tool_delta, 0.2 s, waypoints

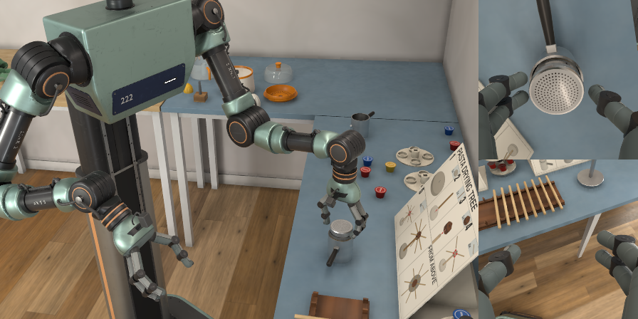R -170 764 839, 66 64 -39, -51 0 -86, 83, tips 0 -51 145, 12 50 147, -12 50 147. L 227 898 1159, -1 100 0, -79 -1 62, 66, tips 0 42 145, 12 -41 146, -12 -41 147. Base. Camera 999, -2 51 86, 100 4 0

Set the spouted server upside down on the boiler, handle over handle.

R500500500500500500501t500500500i500500500m500500500 L501499500500500438501t500501500i500500500m500500500 B500500500
